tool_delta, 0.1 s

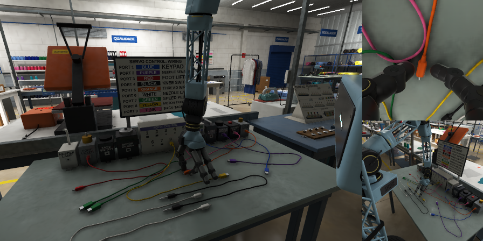R 23 426 662, -11 99 -10, 69 0 -72, 21, tips 0 -23 176, 30 120 161, 0 21 178, -30 125 157. Camera 451, 0 30 95, 100 1 0

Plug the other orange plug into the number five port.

R504501500500500500501t500499500i500503497m500500500r500500500
